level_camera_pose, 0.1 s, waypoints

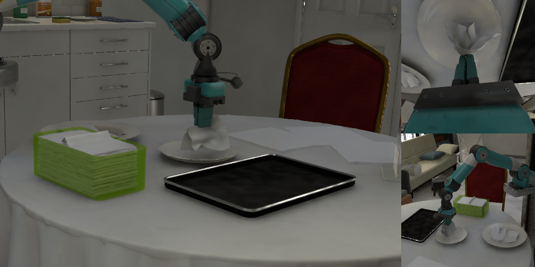R 20 346 1630, 0 100 0, 71 0 -70, 2. Camera 1193, 1 22 97, 100 -4 0
R505586657500600500571500430002

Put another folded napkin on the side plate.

R505591657500600500571500430000
